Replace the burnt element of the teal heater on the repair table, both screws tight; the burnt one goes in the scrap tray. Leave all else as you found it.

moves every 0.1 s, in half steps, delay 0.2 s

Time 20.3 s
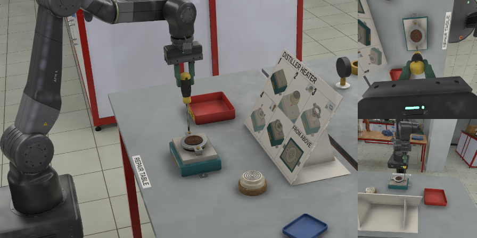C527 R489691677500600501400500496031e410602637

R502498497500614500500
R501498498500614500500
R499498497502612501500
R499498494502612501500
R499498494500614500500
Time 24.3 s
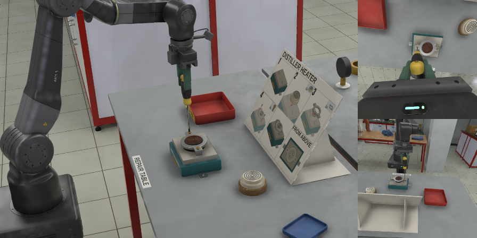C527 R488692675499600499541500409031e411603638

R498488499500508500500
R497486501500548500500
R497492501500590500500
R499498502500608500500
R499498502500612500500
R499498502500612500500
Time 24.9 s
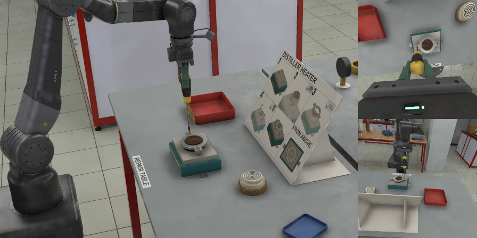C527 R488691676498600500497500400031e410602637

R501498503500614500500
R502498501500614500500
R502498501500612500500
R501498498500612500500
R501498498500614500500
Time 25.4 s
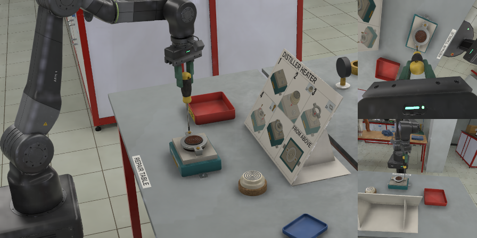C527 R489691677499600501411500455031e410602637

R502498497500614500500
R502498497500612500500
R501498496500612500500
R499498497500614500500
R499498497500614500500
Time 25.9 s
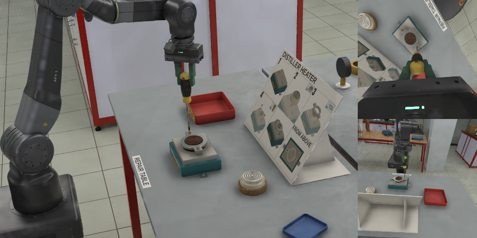C527 R490691676501600501424500565031e410602637

R499498494500614500500
R499498494500614500500
R499498494501612498500
R498498496501612498500
R496498495500614500500
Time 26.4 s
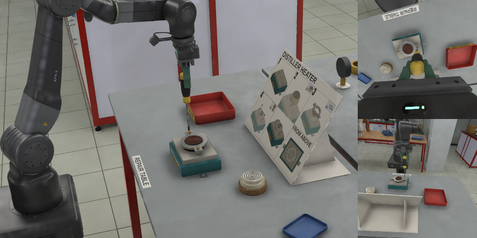C527 R490691676501600500510500599031e410602637

R496498495500614500500
R496500495500606500500
R495508497500566500500
R497514498500514500500
R500510500500456500500
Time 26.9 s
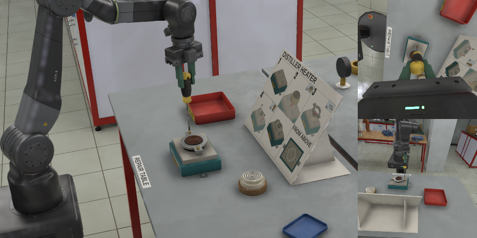C527 R490691675501600498589500545031e411603638

R500504500500410500500
R502504501500390500500
R501504503500386500500
R499504502500384500500
R498504503500384500500
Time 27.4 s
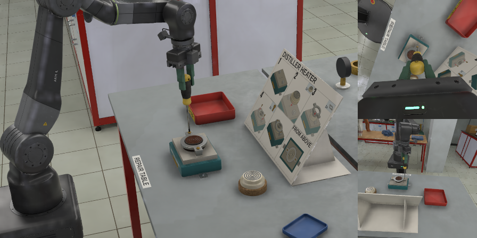C527 R490692675502600499547500588031e411603638

R498504503500384500500
R498504503500384500500
R496504502500386500500
R494504501500386500500
R494504501500384500500
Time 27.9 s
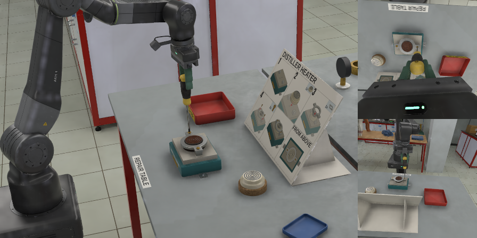C527 R490692676502600501445500583031e410603638

R496504499500384500500
R496504499500384500500
R494504498500384500500
R494504498500384500500
R495504497500386500500
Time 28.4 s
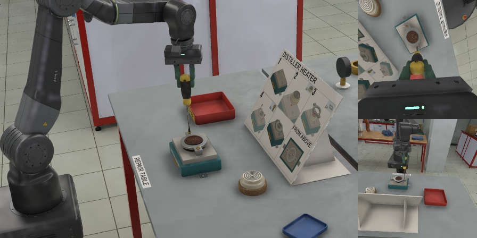C527 R489692676500600502402500481031e410603637

R495504497500386500500
R495504497500384500500
R496504495498384499500
R498504496500384500500
R499504494500384500500
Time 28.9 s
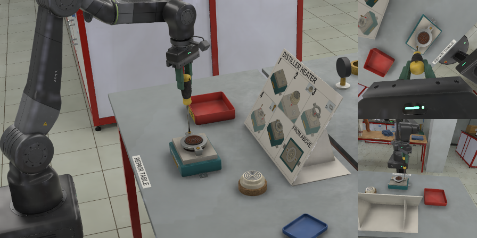C527 R488692676499600501460500408031e410602637

R499504494500392500500
R499504497500432500500
hold
R498504499
R498504499500498500500
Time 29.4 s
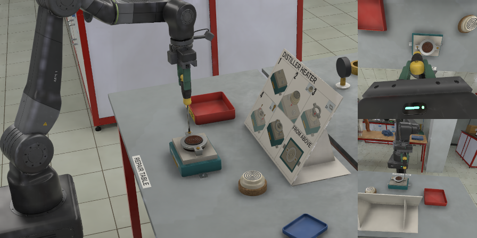C527 R489692675498600500540500409031e411603638

hold
R498502499
R498496499
R498488499500508500500
R497486501500548500500
R497492501500590500500
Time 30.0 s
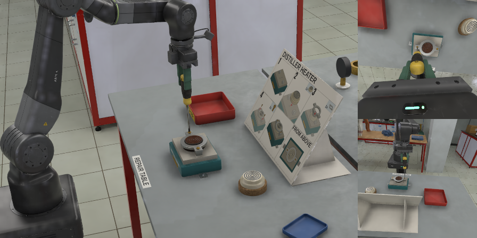C527 R489691675498600499539500408031e410603637

R499498502500608500500
R499498502500612500500
R499498502500612500500
R499498502500612500500
R502498501500614500500
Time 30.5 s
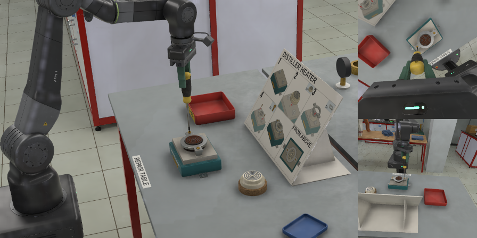C527 R489690676498600501438500422031e410602637

R502498501500614500500
R501498498500612500500
R501498498500612500500
R501498498500614500500
R501498498500614500500
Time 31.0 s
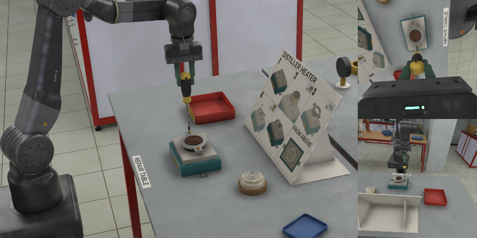C527 R490690677500600502401500517031e410602637

R502498497500614500500
R501498496500614500500
R501498496500612500500
R499498494500612500500
R499498494500614500500
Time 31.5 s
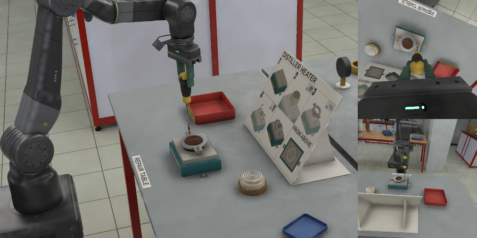C527 R490690676502600500458500591031e410602637

R497498493501614498500
R496498495501612498500
R496498495500612500500
R498498496500614500500
R495500497500606500500
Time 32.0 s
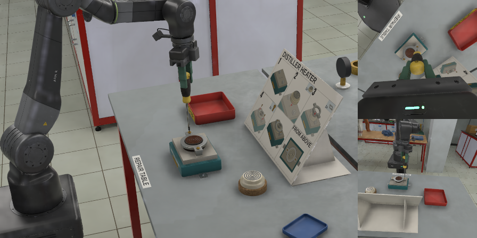C527 R490690675501600499559500581031e410602637

R495508497500566500500
R497514498501516498500
R500510500501456498500
R502504501500410500500
R502504501500390500500
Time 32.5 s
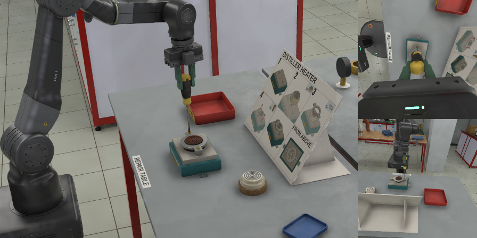C527 R490692675501600499584500554031e410603638

R501504503500384500500
R501504503500384500500
R499504502500384500500
R498504503500386500500
R496504502500386500500
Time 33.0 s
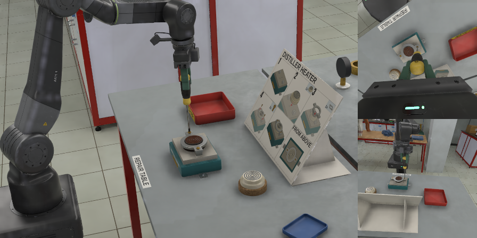C527 R490692676502600500495500600031e410603638

R496504502500384500500
R496504502500384500500
R494504501500384500500
R494504501500384500500
R496504499500384500500
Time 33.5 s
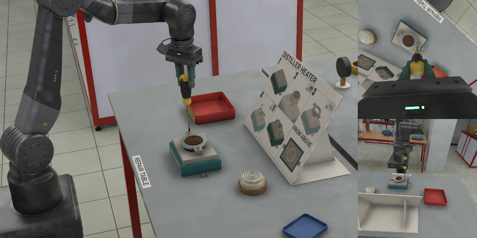C527 R490692676501600502410500543031e410602637

R496504499499386502500
R494504498500386500500
R493504495500384500500
R495504497500384500500
R495504497500384500500
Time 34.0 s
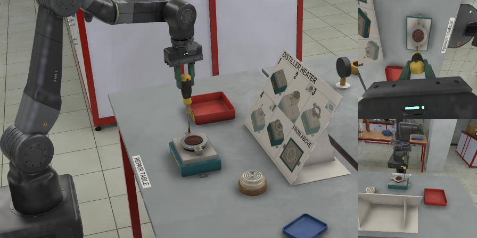C527 R489692676499600502425501433031e410602637

R496504495498384499500
R496504495500384500500
R499504494500386500500
R499504494500394500500
R499504497500432500500
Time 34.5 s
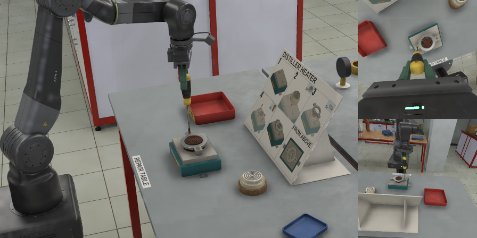C527 R488692675498600500512500401031e410603637

R498504499500474500500
hold
R498504499500498500500
hold
R498496499
R498488499500508500500
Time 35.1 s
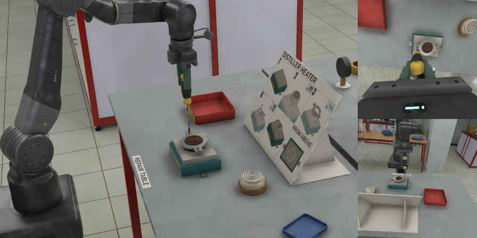C527 R488692675498600500541500409031e410603637

R497486501500546500500
R497492501500588500500
R499498502500610500500
R499498502500614500500
R501498503500612500500
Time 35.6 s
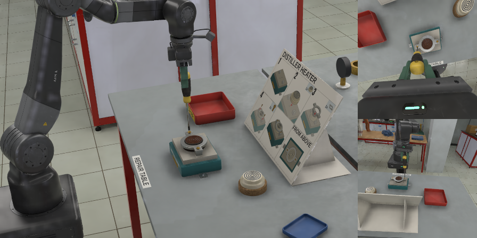C527 R488690676498600500486500401031e410602637

R501498503500612500500
R502498501500614500500
R500498500500614500500
R501498498500612500500
R501498498500612500500
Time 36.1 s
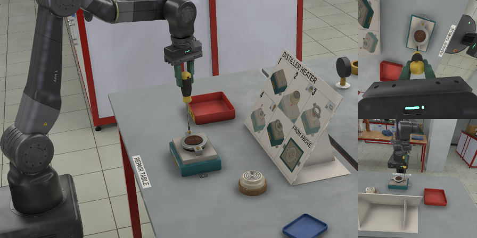C527 R489690677499600502406500465031e410602637

R501498498500614500500
R501498498500614500500
R501498496500612500500
R501498496500612500500
R501498496500614500500
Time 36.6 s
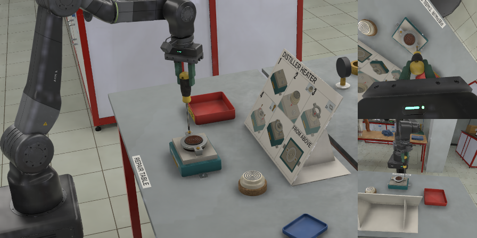C527 R490690676501600501424500565031e410602637

R501498496500614500500
R499498494501614498500
R497498493501614498500
R496498495500612500500
R496498495500612500500
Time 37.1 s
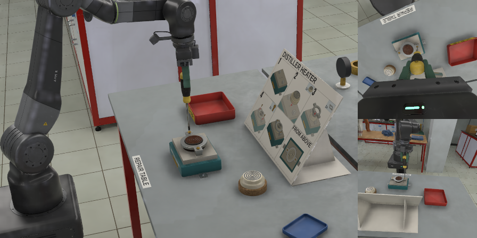C527 R490690675502600500521500598031e410602637

R496498495500614500500
R496500495500606500500
R497508498501566498500
R498514499501516498500
R498508499500456500500
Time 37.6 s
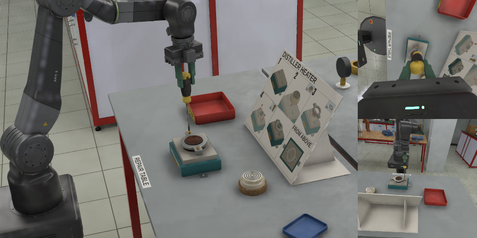C527 R490691675501600498591500543031e410603638

R502504501500410500500
R502504501500390500500
R501504503500384500500
R499504502500384500500
R498504503500384500500
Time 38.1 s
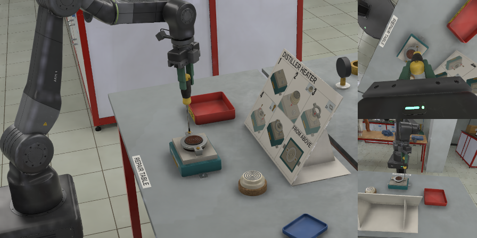C527 R490692675502600499527500596031e411603638

R498504503500384500500
R498504503500384500500
R496504502500386500500
R496504502500386500500
R494504501500384500500
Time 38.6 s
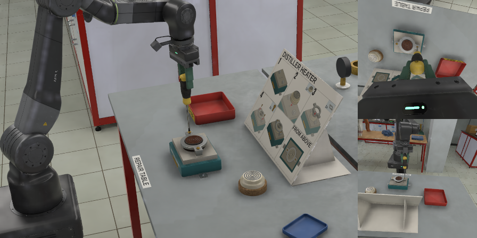C527 R490692676502600501436500577031e410603637

R494504501500384500500
R494504498500384500500
R494504498500384500500
R494504498500386500500
R495504497500386500500
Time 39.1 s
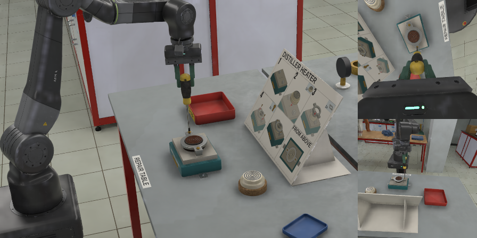C527 R489692676500600502402501480031e410602637

R495504497499384502500
R495504497500384500500
R496504495500384500500
R496504495500384500500
R499504494500386500500
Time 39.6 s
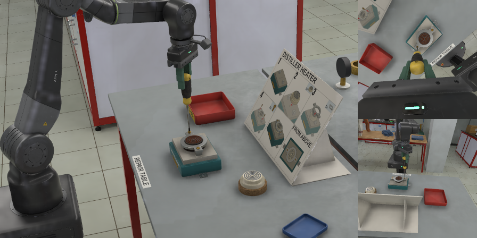C527 R488692676498600501480500402031e410602637

R499504494500392500500
R499504497500432500500
R498504499500474500500
hold
hold
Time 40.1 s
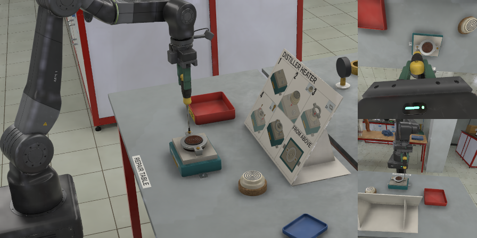C527 R488692675498600500541500409031e411603637

R498496499500500500500
R498488499500508500500
R497486501500550500500
R497492501500594500500
R498498503500614500500
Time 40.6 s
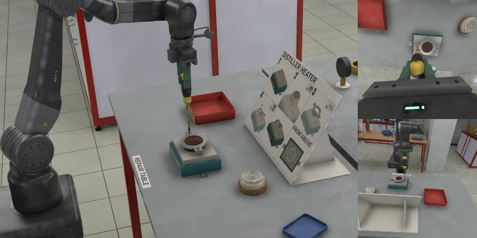C527 R488690675498600500526500403031e410602637

R499498502500618500500
R501498503500618500500
R502498501500618500500
R502498501500618500500
R500498500500618500500
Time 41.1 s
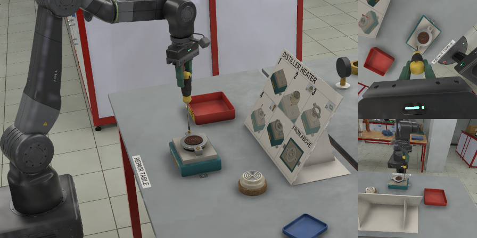C527 R489690676499600501426500433031e410602637

R501498498500618500500
R501498498500620500500
R502498497500620500500
R502498497500618500500
R501498496500618500500
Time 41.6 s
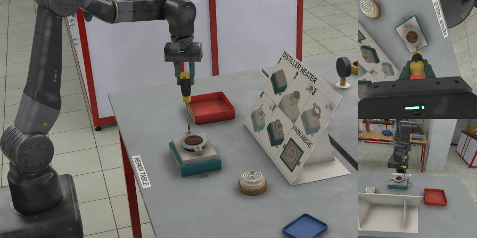C527 R490690676501600501412500548031e410602637

R501500496500610500500
R499508497500568500500
R498514499500518500500
R497510501501460498500
R494504501500416500500
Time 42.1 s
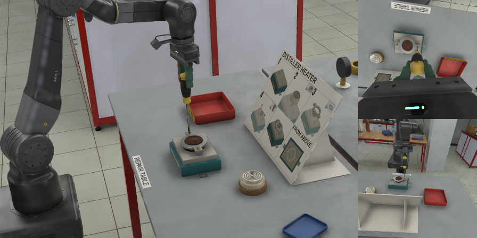C527 R490692676502600500457500590031e410603638

R496504502500396500500
R494504501499392502500
R496504499501392503500
R494504498502392501500
R494504498500392500500
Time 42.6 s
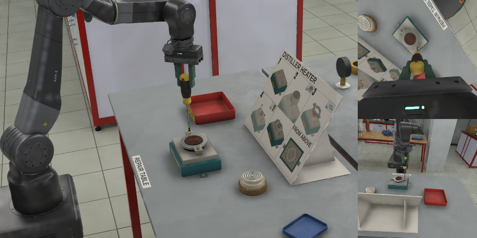C527 R490692677501600502403500522031e410603638

R494504498500392500500
R495504497499392502500
R495504497499390502500
R495504497500390500500
R496504495500392500500
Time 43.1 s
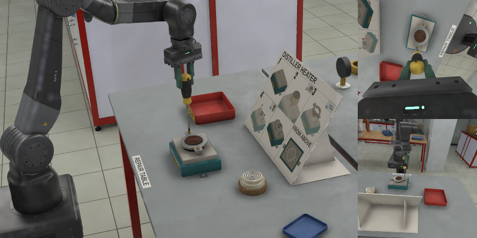C527 R489692676499600501437500423031e410603637

R496504495500392500500
R498502496500400500500
R498492496500436500500
R499480497500484500500
R499476497500544500500
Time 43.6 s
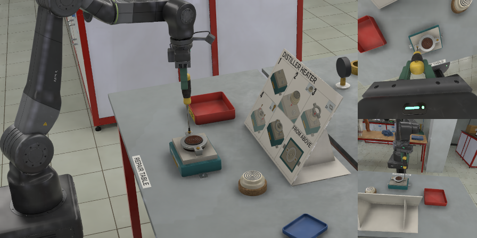C527 R488691676498600500508500400031e410602637

R499484497500592500500
R501488496500612500500
R501488491500616500500
R503488488500616500500
R504488483500616500500
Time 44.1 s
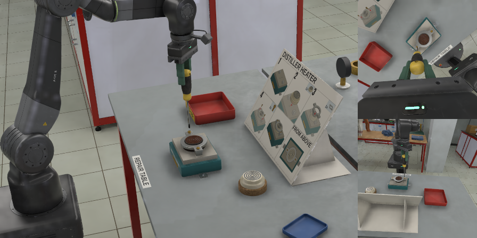C527 R489687674499600501427500431031e409602636

R506488480500616500500
R506488477500616500500
R507488476500616500500
R506488473500616500500
R508492471500616500500
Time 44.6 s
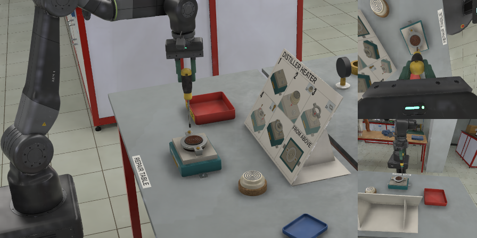C527 R491684670500600502403500523031e409601634

R506494470500616500500
R505496467500616500500
R505498467500616500500
R505498467500616500500
R503498468500616500500
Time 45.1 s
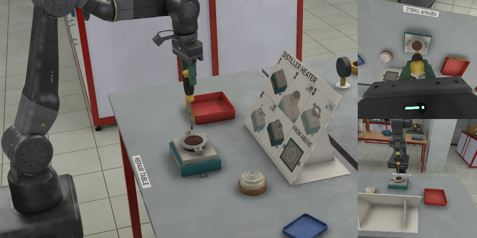C527 R493683662501600500476500597031e408600631

R503498468500616500500
R501498470500616500500
R499498473500616500500
R498498474498616499500
R499498477498616499500
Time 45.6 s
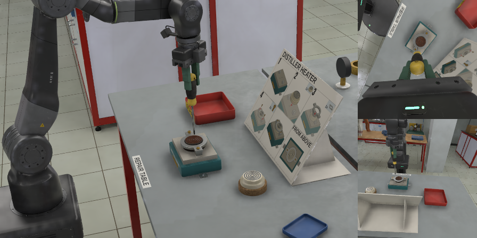C527 R494683654501600499575500566031e408600629

R499500480500616500500
R497500483501616498500
R496498488500616500500
R495496494500616500500
R497498498500608500500
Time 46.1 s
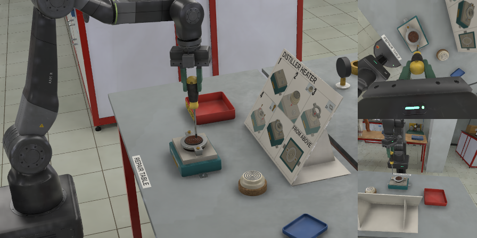C527 R494683649499600498593500463031e408600627

R497498498500566500500
R498498499500524500500
hold
hold
R499520502
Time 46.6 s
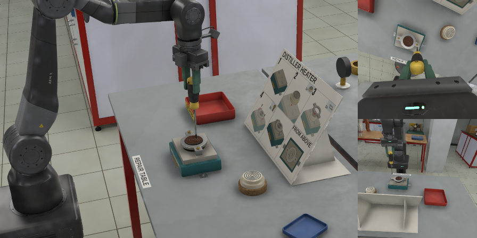C527 R494683649498600499562500421031e409600627

R502538504
R503538502
R500526500
R498522499
R498518499501492498500
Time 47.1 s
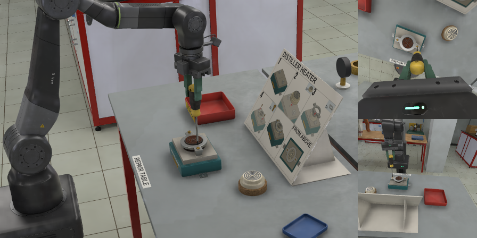C527 R495691649498600499562500422031e411601628

R498510499500450500500
R501510498500406500500
R504510498500386500500
R504510498500380500500
R503510499500380500500
